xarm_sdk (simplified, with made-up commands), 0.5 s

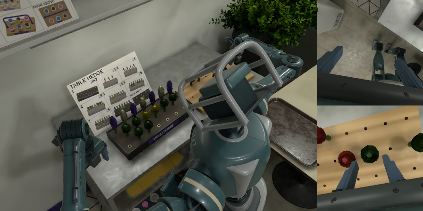R 276 -691 983, 31 -12 -94, -33 -94 1, 52. L 361 298 1183, 1 0 -100, 0 -100 0, 110. Base. Camera -81 519 1897, 41 -57 -71, -84 -53 -6
right.set_servo_cartesian([275.6, -691.1, 983.2, 179.2, -19.6, -19.0])
right.set_gripper_position(401)
left.set_servo_cartesian([360.9, 297.6, 1183.3, -180.0, -0.5, 0.0])
left.set_gripper_position(850)
base.move(0.0, 0.0, 0.0)

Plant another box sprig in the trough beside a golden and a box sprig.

right.set_servo_cartesian([289.4, -695.0, 946.6, 179.2, -19.7, -19.1])
left.set_servo_cartesian([360.8, 297.2, 1183.1, -180.0, -0.5, -0.1])
base.move(0.0, -0.1, 0.0)
